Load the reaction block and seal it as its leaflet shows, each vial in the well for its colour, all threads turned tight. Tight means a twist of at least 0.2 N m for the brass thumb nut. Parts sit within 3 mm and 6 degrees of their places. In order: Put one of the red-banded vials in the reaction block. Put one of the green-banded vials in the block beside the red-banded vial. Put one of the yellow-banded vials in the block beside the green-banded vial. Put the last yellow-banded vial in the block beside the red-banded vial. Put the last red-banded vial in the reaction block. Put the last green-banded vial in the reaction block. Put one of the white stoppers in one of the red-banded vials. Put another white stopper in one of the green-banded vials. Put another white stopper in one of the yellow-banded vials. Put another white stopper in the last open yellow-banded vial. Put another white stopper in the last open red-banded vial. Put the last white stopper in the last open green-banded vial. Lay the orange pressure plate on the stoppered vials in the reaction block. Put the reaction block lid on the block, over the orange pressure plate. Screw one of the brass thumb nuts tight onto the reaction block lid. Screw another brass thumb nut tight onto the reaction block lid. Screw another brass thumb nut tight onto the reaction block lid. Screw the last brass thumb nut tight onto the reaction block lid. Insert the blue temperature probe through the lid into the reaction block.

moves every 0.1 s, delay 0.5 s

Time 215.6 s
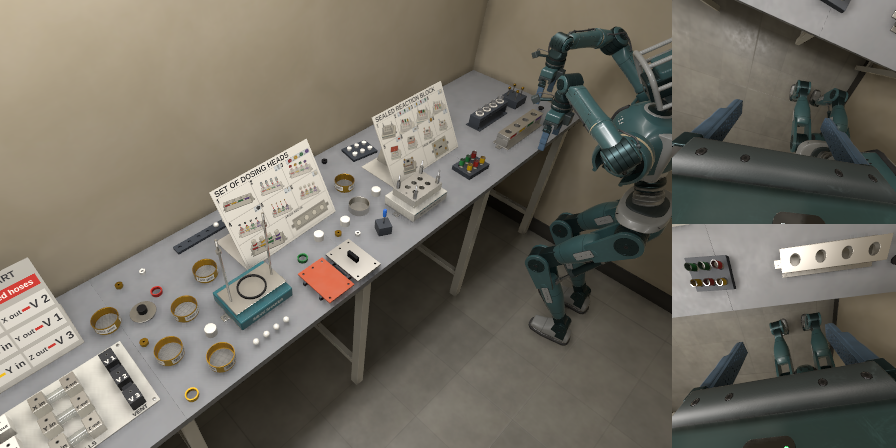C545 R704744672500600500565500576110e770702706 L685741594501600500564499577110e702703524

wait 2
L499500499
L498500498501499500500
L497500496502498499500e502505495
L497500495503497499500e503506493
L496501494503496499500e503507492
L495501493504496498500e502510490
L494502492505496498500e502513489
L494503491505495498500e503514489
L494504492506495497500e502516489
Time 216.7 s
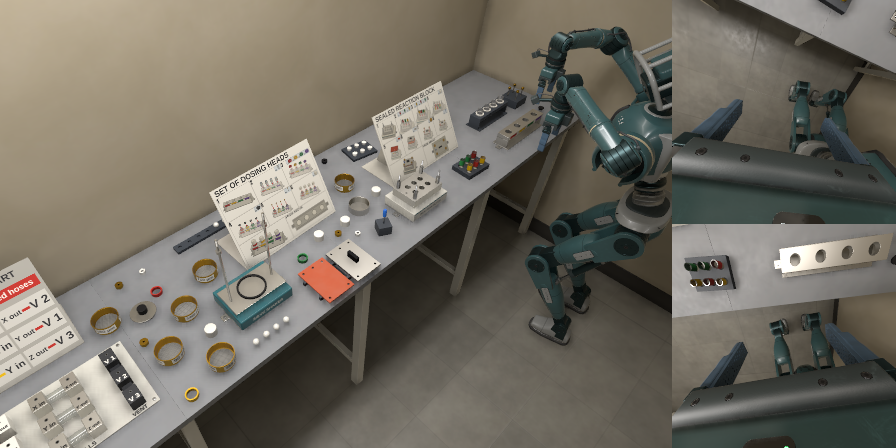C545 R704744672500600500565500576110e770702706 L684741594501600502563498577110e702704523

L493504492506495496500e500519489
L493506492507495496500e500521490
L493507493507496496500e499523490
L493508495507497496500e497523492
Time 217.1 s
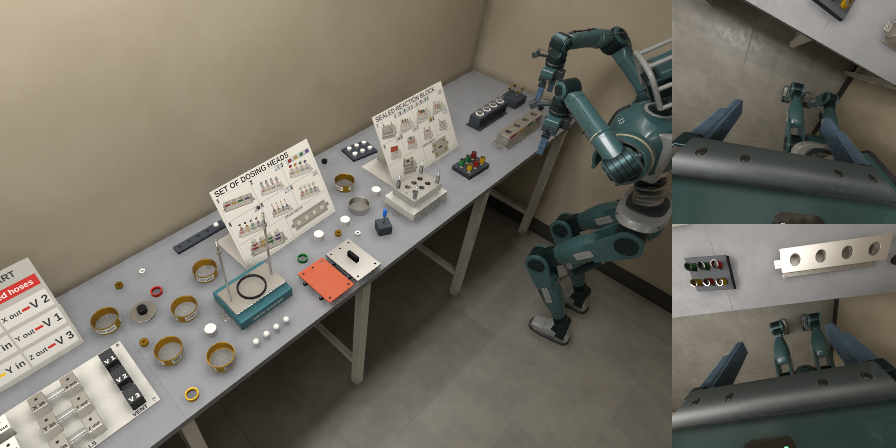C545 R704743672500600500565500576110e770701706 L682741590503600508558491581110e703709518

L494509498507497495500e495523494
L494510500507498495500e493525496
L494511503507499495500e491525499
L495511506506501494500e488524502
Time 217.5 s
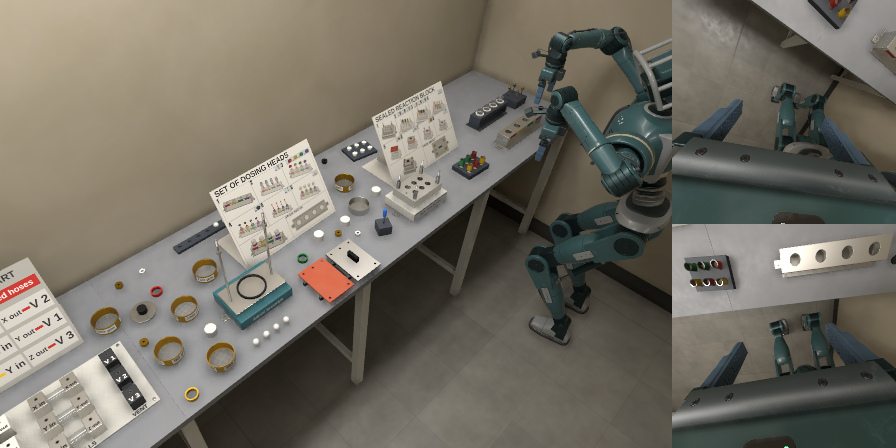C545 R704744672500600500565500576110e770702706 L679743587508598518551480584110e703717513

L496510509506502494500e486525504
L497510512505503495500e485523506
L498509514504503496500e483518510
L498508517503504497500e482515512
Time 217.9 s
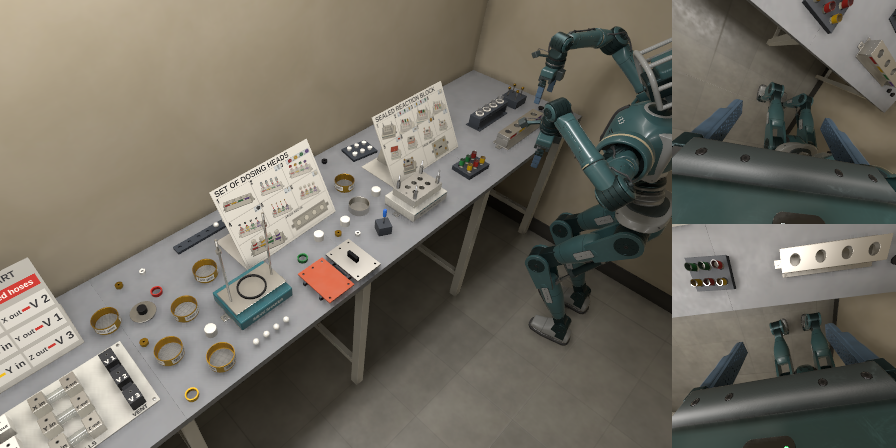C545 R704743672500600500565500576110e770701706 L676747586514594530546467582110e701728510

L499507519502505497500e481512514
L500506521501506498500e480509517
L500504521500506499500e480507519
Re500499500 L501502521499506500500e482500519
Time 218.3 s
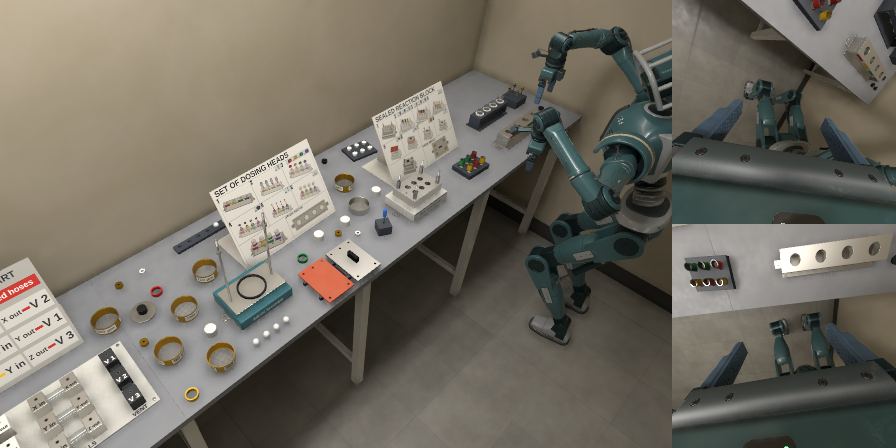C545 R704744672500600500565500576110e770702706 L674752590523590538545456578110e696738512

L502501520497506501500e484495519
Re500499499 L502499521496507503500e483489521
L501499520495506504500e486486520
L500499516495505505500e489485518
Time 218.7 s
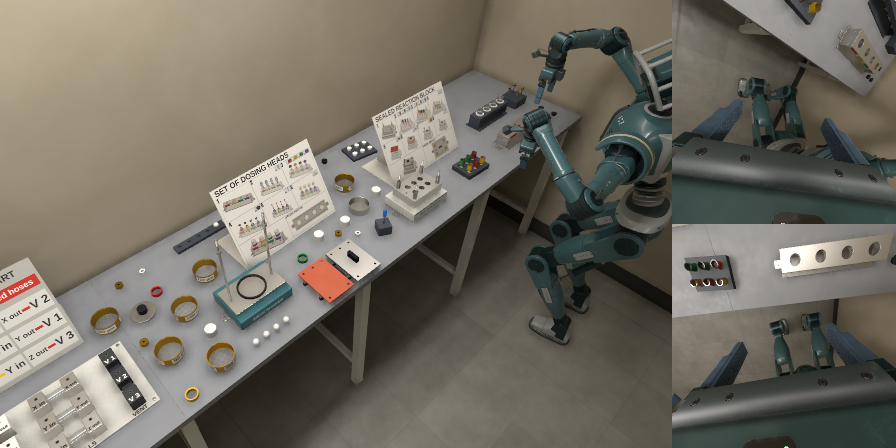C545 R704743672500600500565500576110e770702706 L674755598529587539549452573110e688744518

L500497513494504505500e491483516
L500496511494503506500e493482515
L499496510494502506500e495480514
L497496507494501506500e498478512
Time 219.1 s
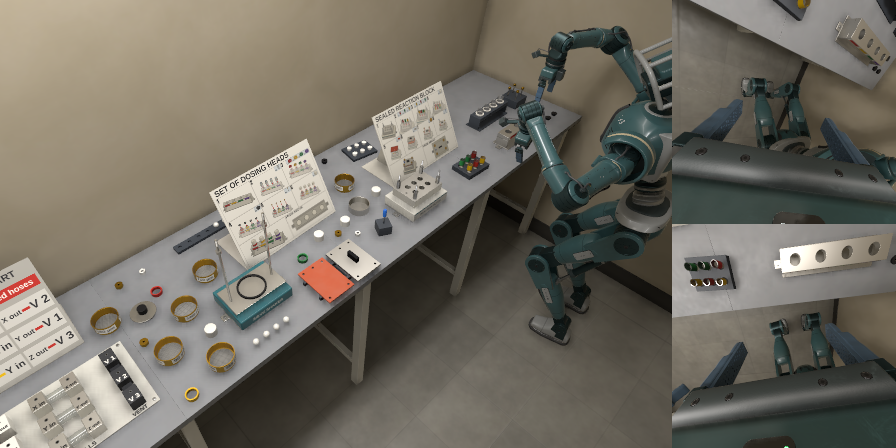C545 R704743672500600500565500576110e770701706 L674755607531589532556455570110e680742527

L496495505494501507500e500478510
L496494503494500507500e501479509
L496494502494499507500e502480508
L495494500494499507500e504480506
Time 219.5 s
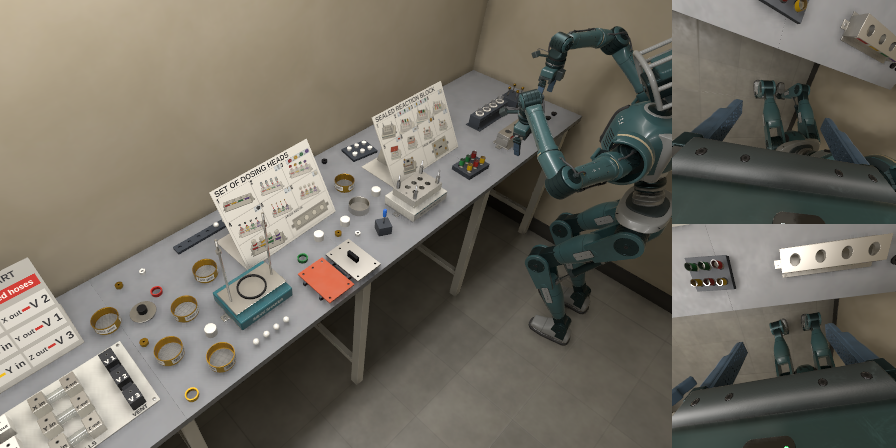C545 R704743672500600500565500576110e770701706 L674754613526594522563466570110e676735535

L495494499495498506500e505482505
L495494499496498505500e505484504
L495495498496498505500e504487503
L496495498496498505500e504488502
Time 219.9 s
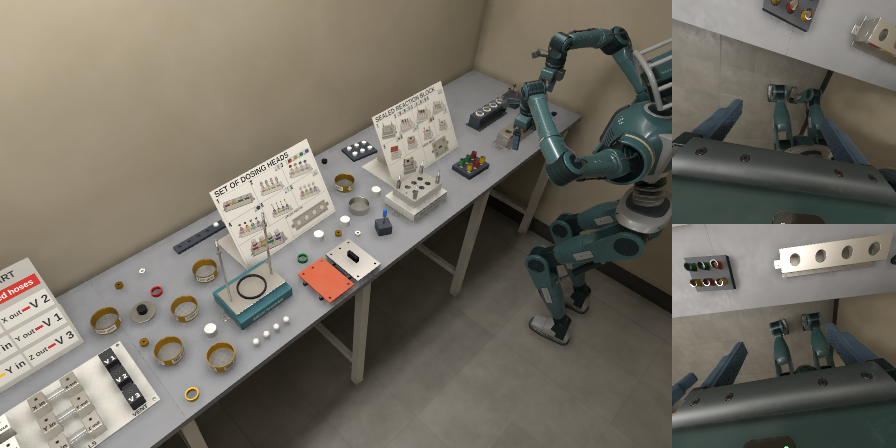C545 R704743672500600500565500576110e770701706 L672752615517598513567480572110e675725539

L497496498497499504500e504490501
L497497498498499503500e504493500
L498498498
L499499499
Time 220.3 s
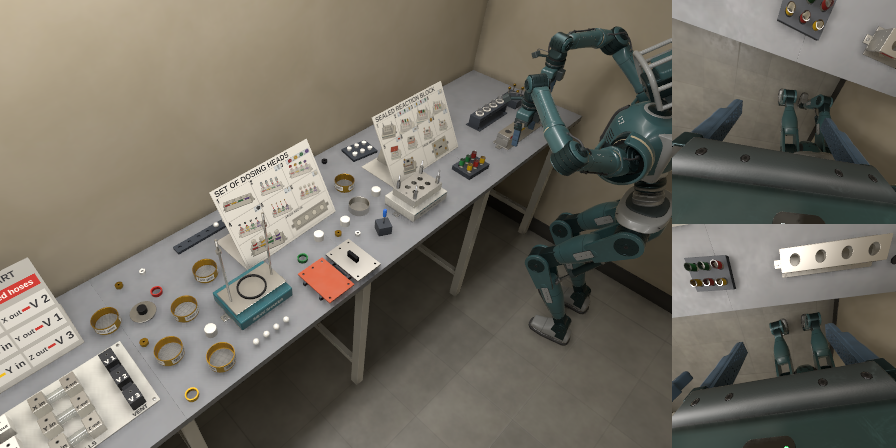C545 R704744672500600500565500576110e770701706 L670749615507600505566491574110e677718541

hold
hold
R507505509500502500460
R515511520500504500460
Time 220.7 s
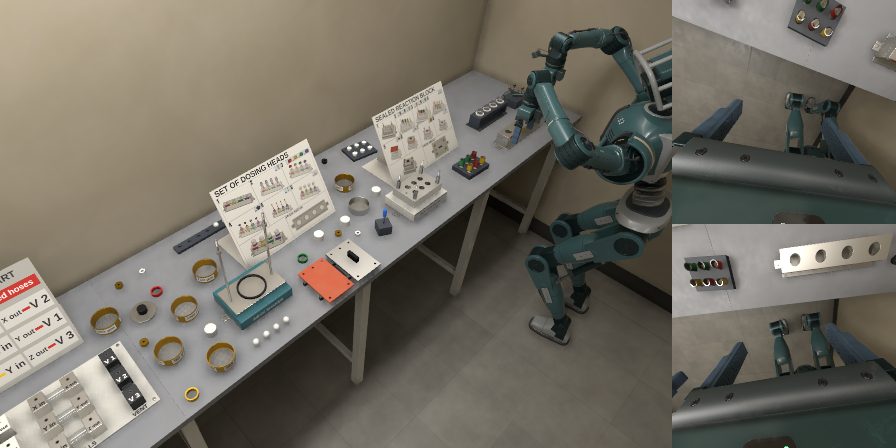C545 R704744672500600500565500576110e770701706 L669748614501600501565499576110e679713542

R522517530500506500460
R526520534500506500460
R528521537500507500460
R528521537500507500460e534510526
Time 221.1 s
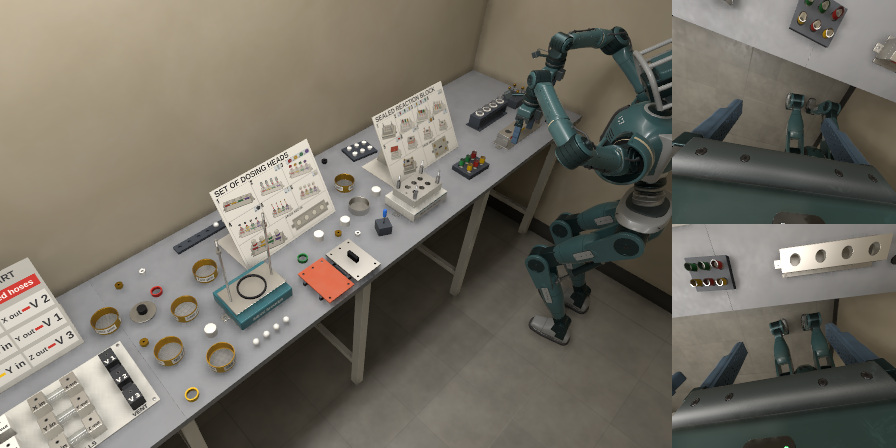C545 R704744672500600500565500576108e770701706 L668747614501600500565499576110e679713542

R528521537500507499461e535510522
R529521537500508499500
R528521537500508500500
R528521538500507500500
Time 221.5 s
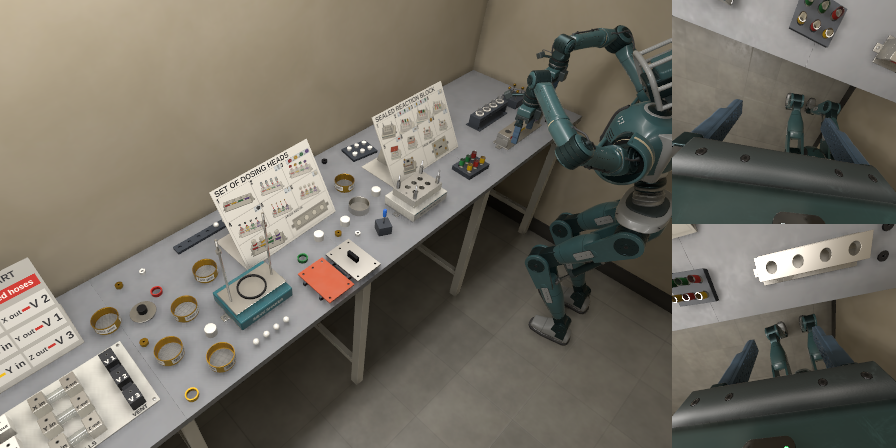C545 R714751686500600500571500570072e780705717 L669747614501600500565499576110e679713542

R528521537500507500500
R528521537500507500500e535514510
R528521537500507499500
R529520537500508499500 L500500500
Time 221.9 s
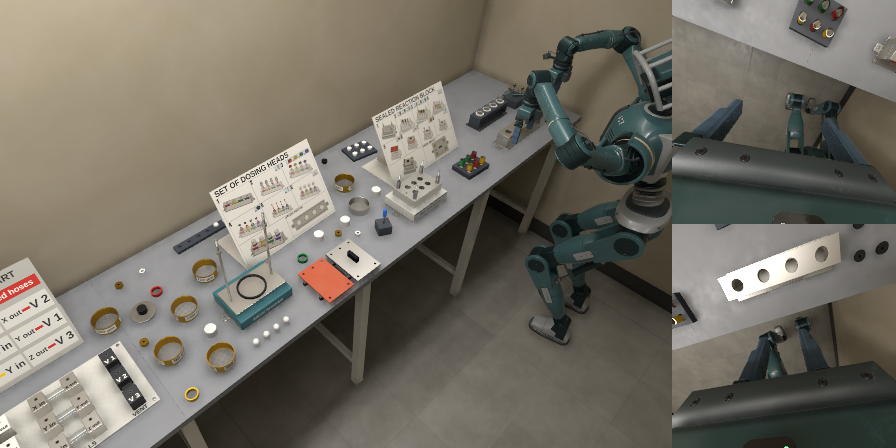C545 R727761702500600500579500561036e795710727 L668748614501600500565499576110e679713542

R500495493499498501500 L509495504 B500500499
R500496495
hold
hold
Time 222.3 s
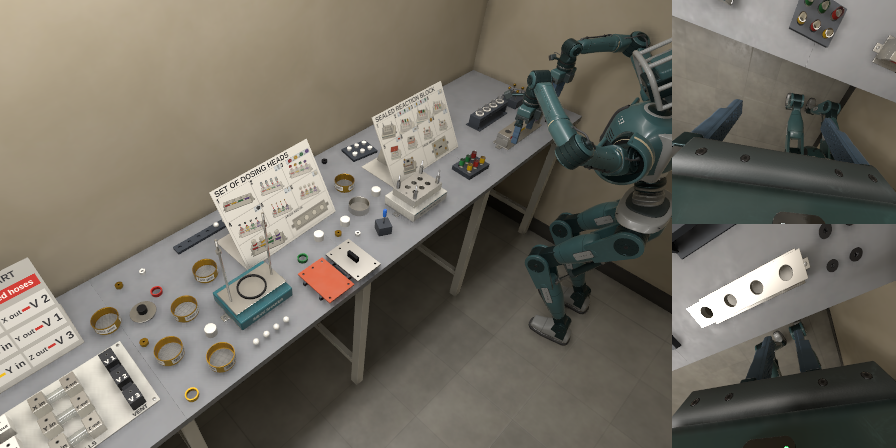C545 R737770717500600500584500554029e811718734 L668748613501600501565499576110e679713542

hold
R499501500
R497501497
R495501495
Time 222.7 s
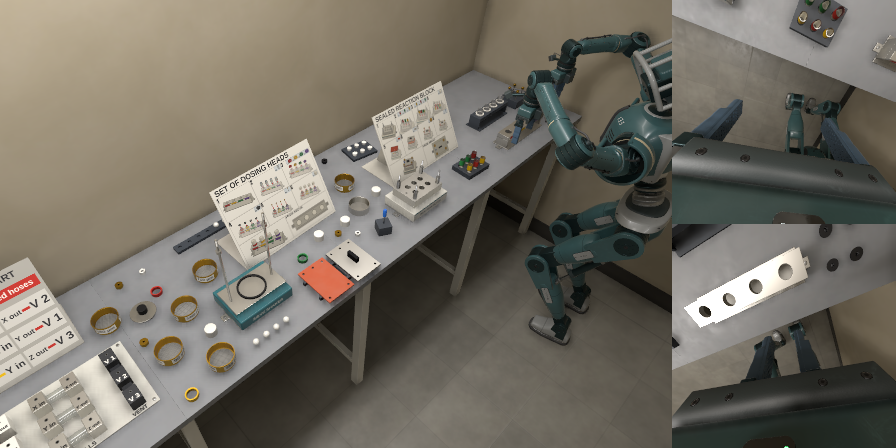C545 R737770716500600499584500554029e811718734 L668747613501600501565499576110e679713542

R494500495
hold
hold
hold
hold
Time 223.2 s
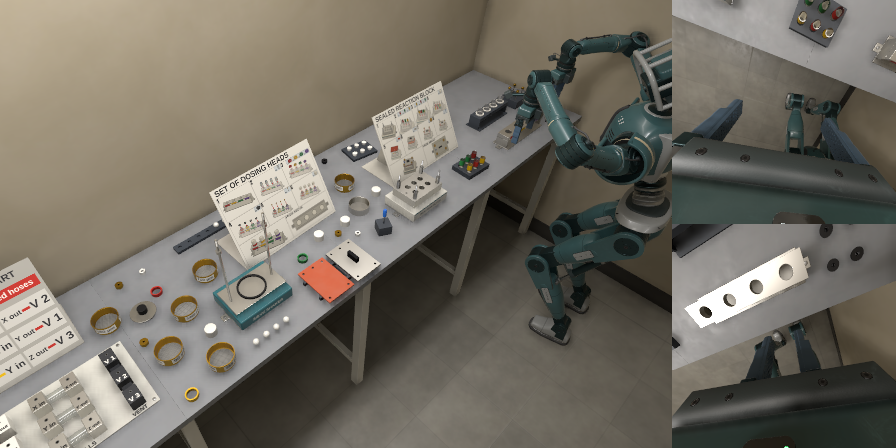C545 R737770716500600499584500554029e810718734 L669747614501600500565499576110e679713542

hold
B500501500
B501503499
B501506498
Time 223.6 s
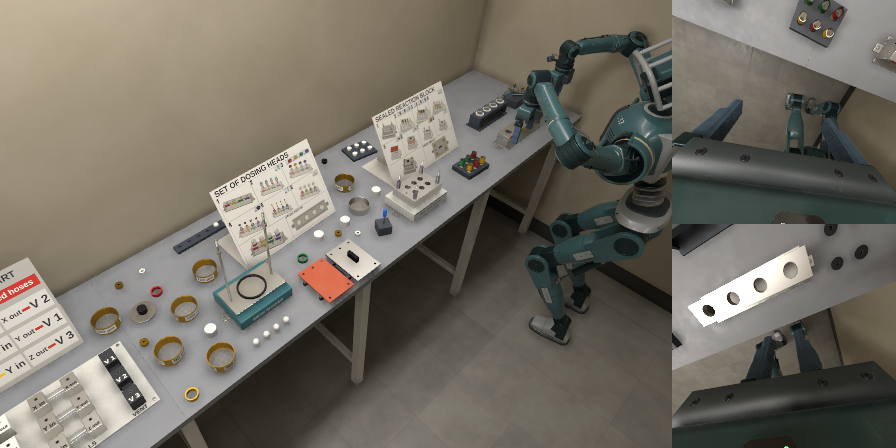C545 R735770715500600499584500554029e808717734 L669747614501600500564499576110e679713542

B501508497
B501510497
B502511497
B502513496
B502515495
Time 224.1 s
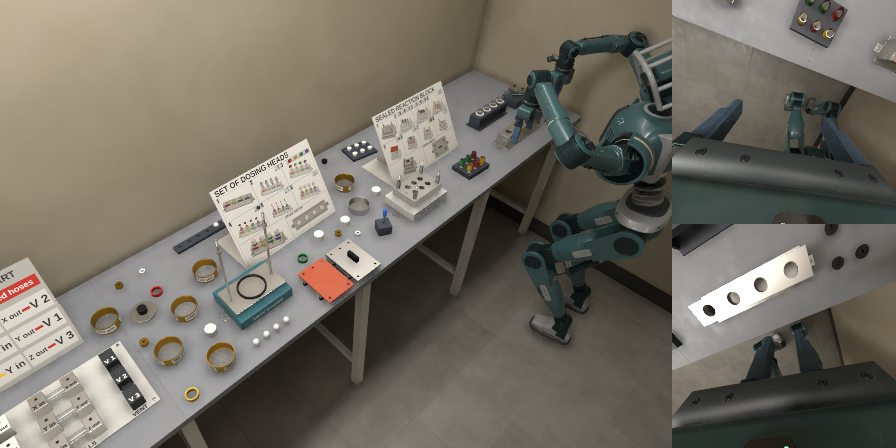C545 R735770714500600499584501554029e808718733 L668747613501600500565499576110e678713542

B502517495
B503519495
B503521494
B504522493
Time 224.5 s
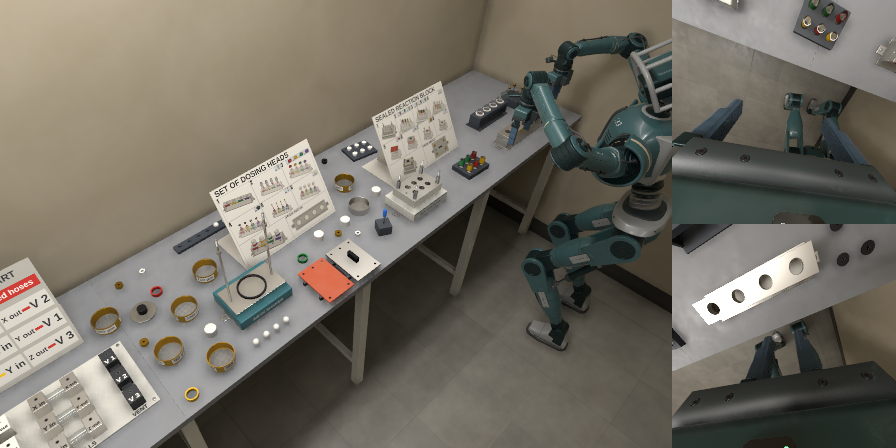C545 R732770712500600499585500553029e806718730 L665747611501600500565499576110e675713540

B504524493
B504526492
B504527491
B504528491
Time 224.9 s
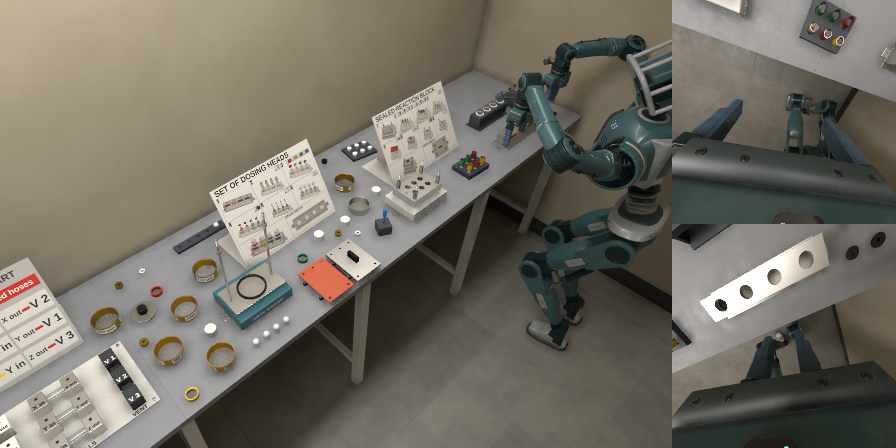C545 R728770707500600499586501552029e802718725 L659747608501600500567499575110e668713537

B504529491
B505531491
B505532491
B505534490
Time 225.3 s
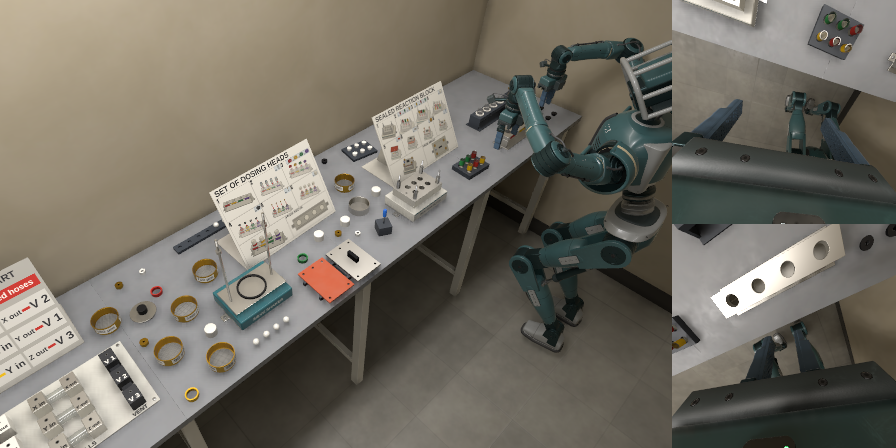C545 R722770702500600499587500550029e797718718 L650747604501600500568499573110e658713533

B505535489
B506536489
B506537489
B506537489
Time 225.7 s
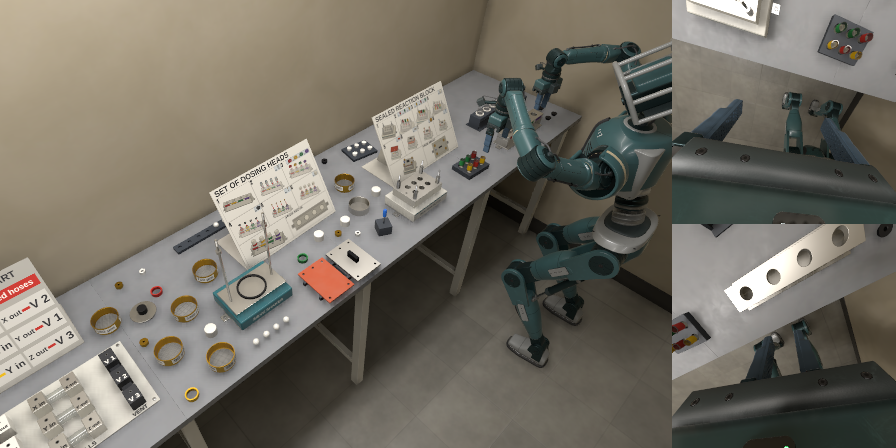C545 R715770695500600499588500547029e790718709 L640747599501600500570499571110e646713528

B506538488
B506539488
B506539488
B506540488
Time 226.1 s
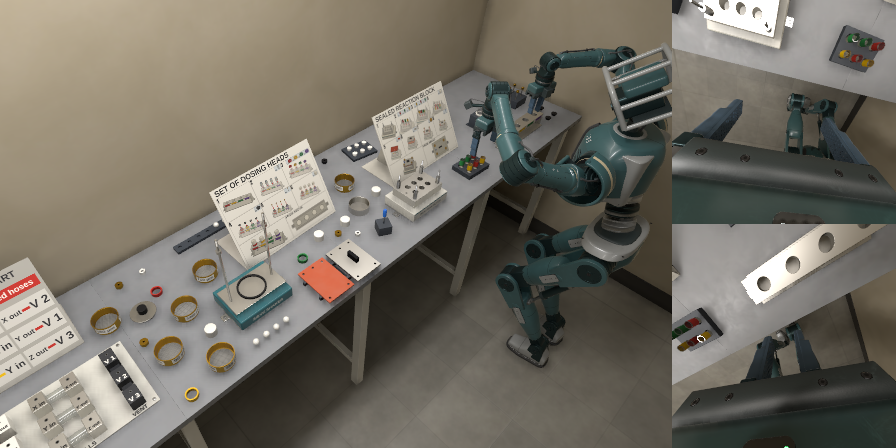C545 R706770687500600499590500545029e781718699 L628747594501600500573499569110e632713522

B506540488
B506540488
B506540488
L500500500 B506541488
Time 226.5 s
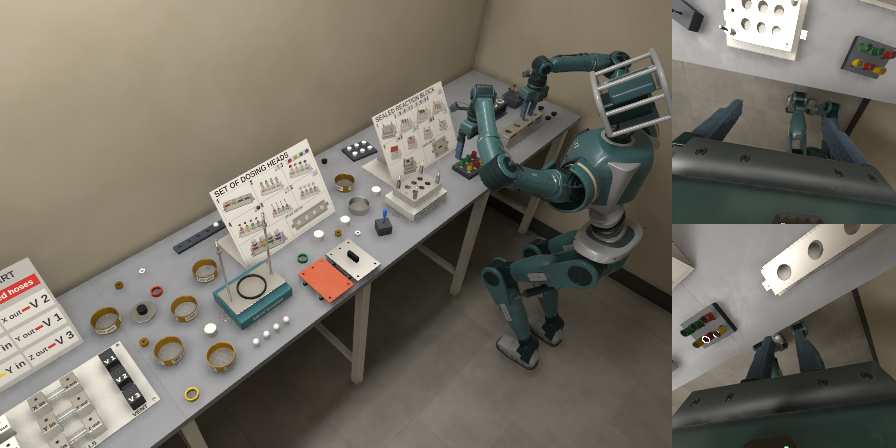C545 R695770679500600499591500541029e772718688 L615747589501600500575499566110e616713517

B506540488
B506540488
B506540488
B507540488
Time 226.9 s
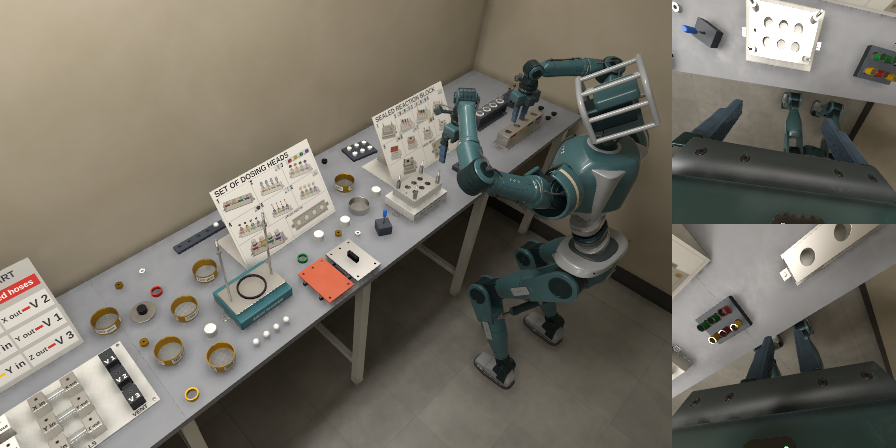C545 R685770671500600499593501538029e761718677 L600747583501600500577499563110e600713512

B506539488
B506538488
B506538488
B506537489
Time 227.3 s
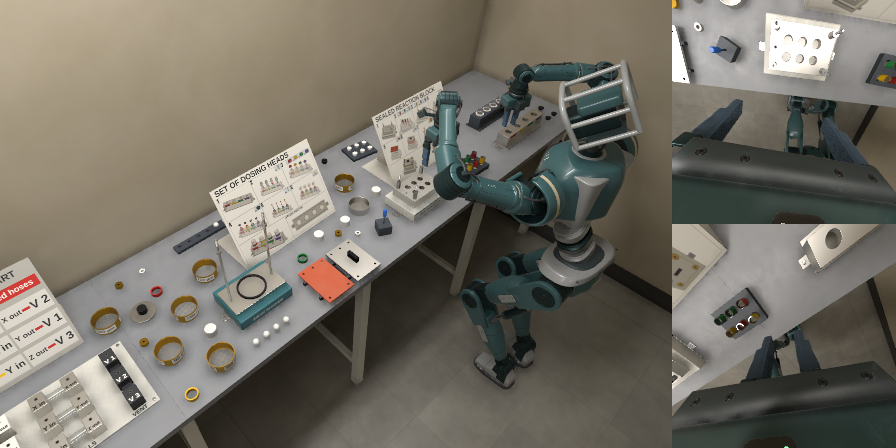C545 R673770663500600499594501534029e750718667 L586747579501600500580499560110e582713507

B505536489
B505536489
B505534490
B506533490
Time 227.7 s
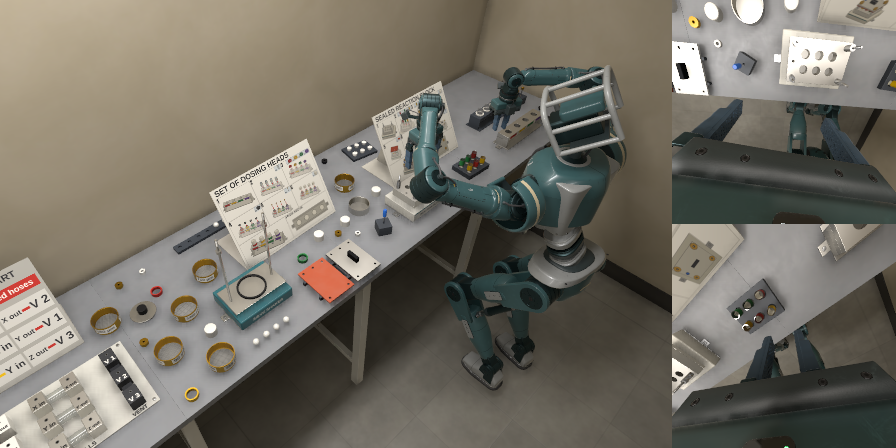C545 R662770656500600499595501531029e739718657 L572747575501600500582499557110e565713504

B505533490
B505531491
B504530491
B504528491
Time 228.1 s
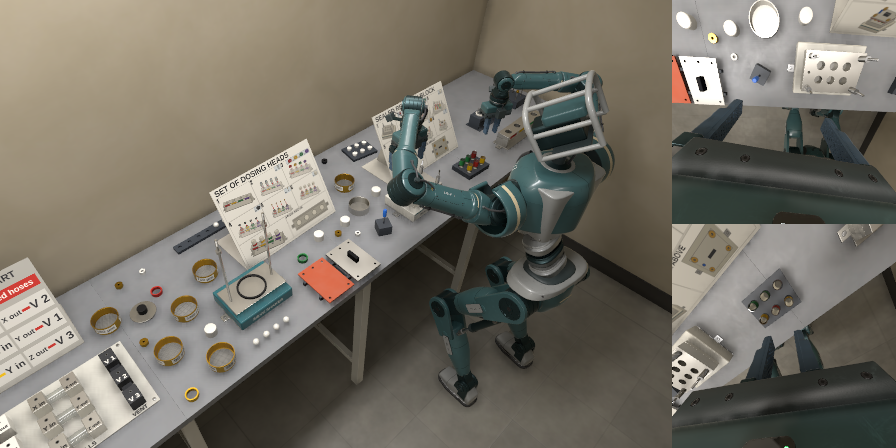C545 R651770649500600499596500528029e728718648 L558747572501600500584499555110e550713501

B504526492
B504525493
B504524493
B503522493
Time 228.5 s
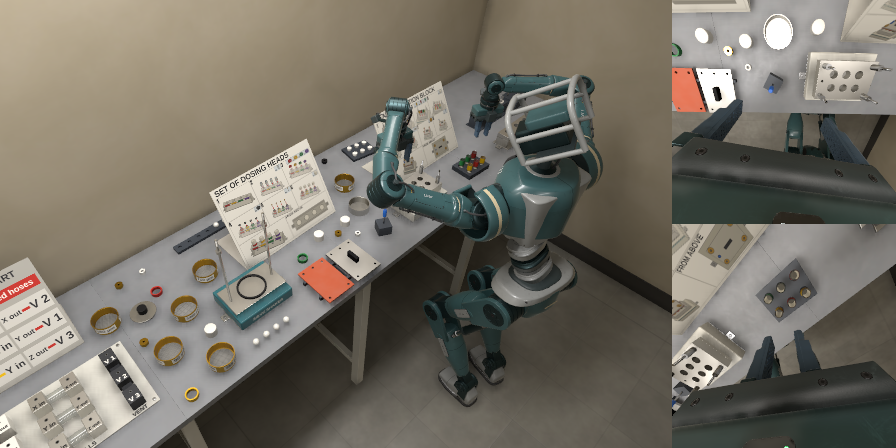C545 R642770644500600499597500525029e718718640 L546747569501600500585499552110e535713498

B503520494
B503518494
B503516495
B502515496
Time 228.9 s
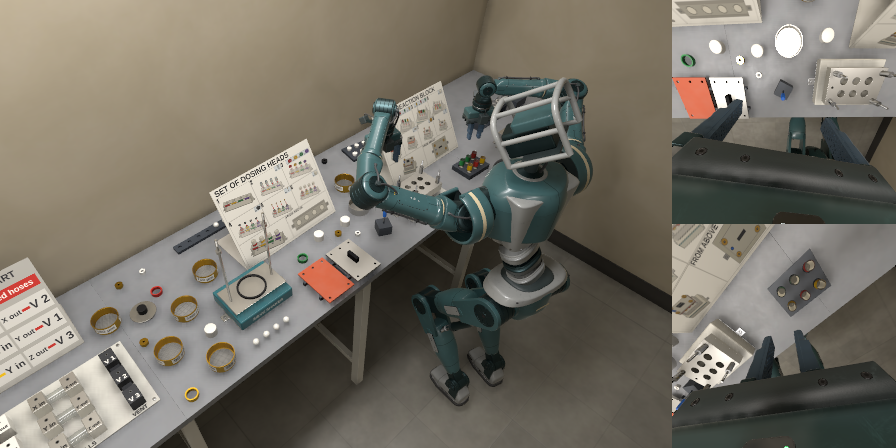C545 R634770640500600499597500523029e710717634 L537747568501600500587499550110e524713497

B502513496
B501511496
B501509497
B501507498
